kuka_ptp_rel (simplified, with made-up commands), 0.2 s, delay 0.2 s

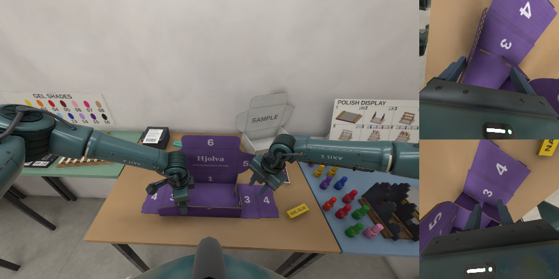R joints 81 44 -105 99 -97 61 -72, 454 -171 918, 4 16 -99, -78 -61 -13, 35. L joints 89 23 -123 99 -106 57 6, 439 98 884, 13 3 -99, 97 21 14, 98. Torso joints 494. Base. Head 0 40. Camera 111 0 1432, 77 0 -64, 0 -100 0

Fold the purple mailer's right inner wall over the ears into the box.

R: PTP_REL {A1 -0.92, A2 1.05, A3 -1.97, A4 -2.91, A5 -1.15, A6 -0.46, A7 -18.40}
R: GRIP(0.3)
